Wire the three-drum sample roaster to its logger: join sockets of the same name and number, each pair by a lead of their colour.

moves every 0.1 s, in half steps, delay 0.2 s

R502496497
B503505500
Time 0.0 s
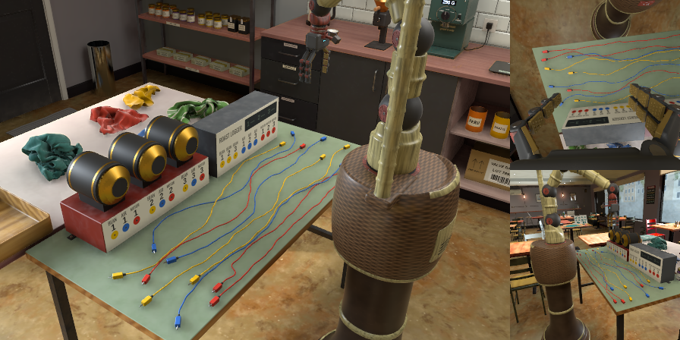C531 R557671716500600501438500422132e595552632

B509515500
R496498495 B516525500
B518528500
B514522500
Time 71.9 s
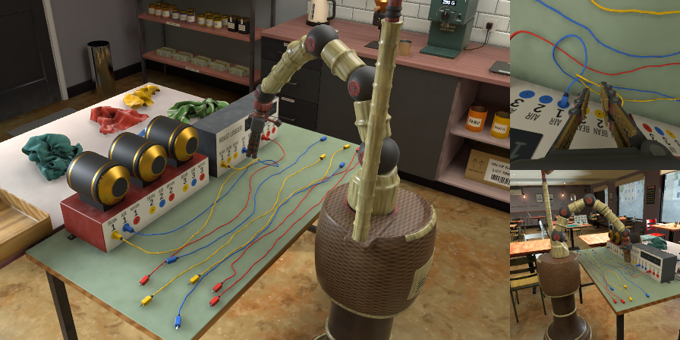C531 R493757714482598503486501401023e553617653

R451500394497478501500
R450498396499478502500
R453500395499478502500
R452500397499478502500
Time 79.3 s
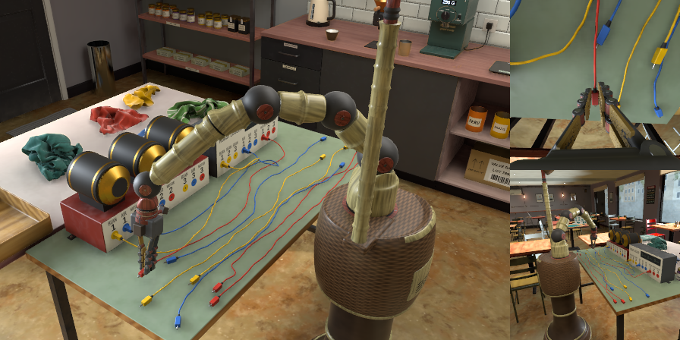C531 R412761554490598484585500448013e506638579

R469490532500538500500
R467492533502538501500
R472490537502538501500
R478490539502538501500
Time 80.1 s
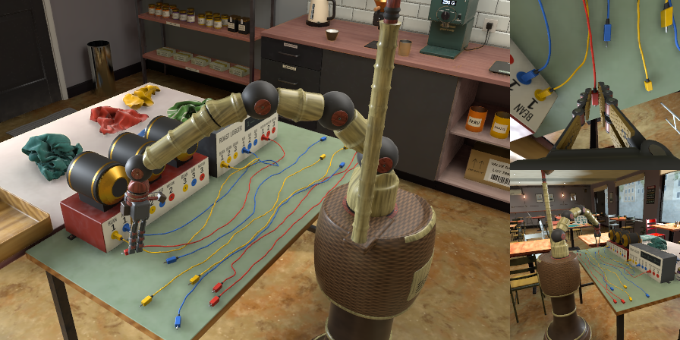C531 R401758569484598490548499412013e504639585

R499492548500538500500
R503492548500538500500
R509492547502538501500
R512492547503538499500
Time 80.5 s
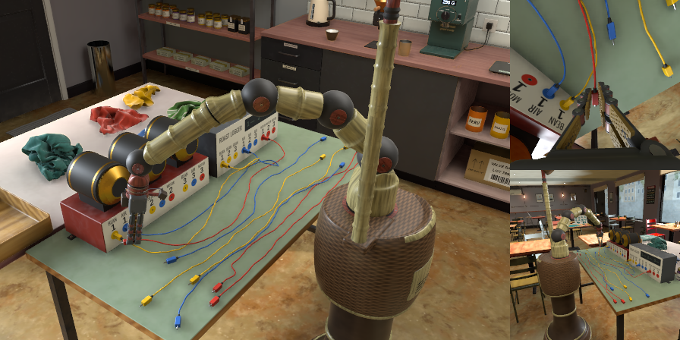C531 R399757579482598495522499403013e504638588

R514492546501538498500
R514492546500538500500
R516492547500536500500
R519494547502536501500
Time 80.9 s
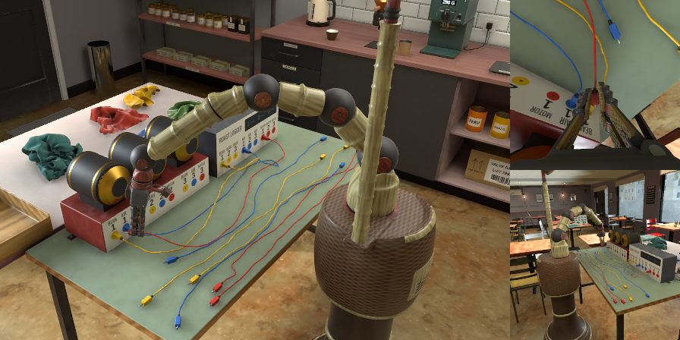C531 R402756590482598501491500400013e505635591

R522496546500538500500
R519498547500538500500
R511506544500538500500
R505520542503538499500
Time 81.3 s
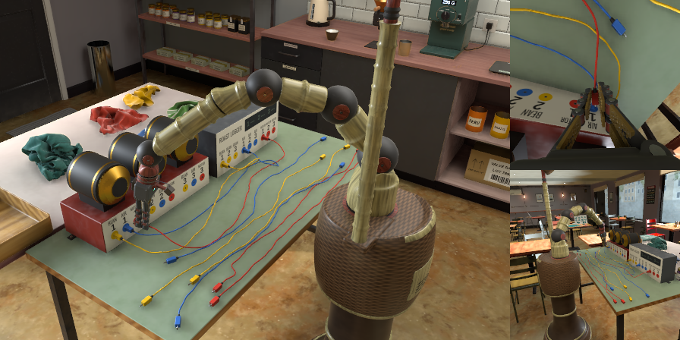C531 R405756599483598506465499406013e507633594

R498530535503532499500
R494530527500526500500
R494522515500516500500
R497510508
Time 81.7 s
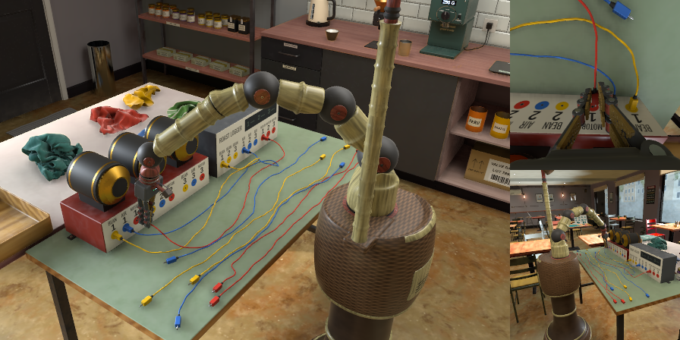C531 R404763606485598510445500416013e504638597

hold
hold
hold
hold
